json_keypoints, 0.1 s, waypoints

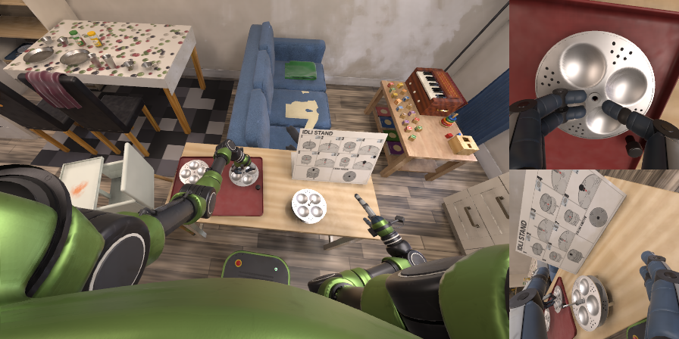R 413 -422 175, 80 20 -57, -36 -60 -71, 126, tips 0 -75 146, 12 74 147, -12 74 147. L 596 145 29, 0 0 -100, 15 -99 0, 19, tips 0 18 129, 12 -18 131, -12 -17 131. Base. Camera 99 9 970, 48 7 -87, 14 -99 0
{"right": {"points": [317.8, -446.2, 243.9, 439.7, -378.3, 227.2, 387.0, -466.5, 123.3], "thumb": [0.0, -74.9, 145.6], "index": [11.5, 73.6, 146.7], "middle": [-11.5, 73.6, 146.7]}, "left": {"points": [596.3, 144.3, 148.9, 599.0, 125.4, 28.9, 593.3, 163.8, 29.0], "thumb": [0.0, 18.5, 129.4], "index": [11.5, -17.6, 130.6], "middle": [-11.5, -17.2, 130.9]}, "base": [0.0, 0.0, 0.000]}

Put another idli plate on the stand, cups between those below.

{"right": {"points": [317.9, -446.2, 244.1, 439.6, -377.9, 227.3, 387.1, -466.3, 123.5]}, "left": {"points": [595.8, 145.8, 139.1, 598.9, 125.9, 19.2, 593.3, 164.2, 18.9], "thumb": [0.0, 19.0, 129.3], "index": [11.5, -17.8, 130.2], "middle": [-11.5, -17.3, 130.5]}, "base": [-0.3, 0.1, 0.000]}
